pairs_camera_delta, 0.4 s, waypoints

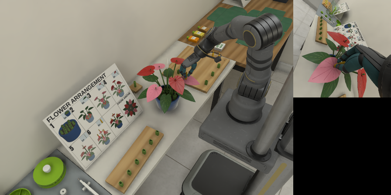R 188 -106 1110, -3 65 76, -95 22 -23, 2, tips 13 30 104, 17 45 105, 3 44 105. Base. Camera 980, -7 -67 -74

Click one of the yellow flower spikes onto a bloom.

position x=+0 y=+1 z=+1 grip=+6 thumb thumb_x=+0 thumb_y=-3 thumb_z=+0 index index_x=+0 index_y=+2 index_z=+0 middle middle_x=+0 middle_y=+3 middle_z=+0
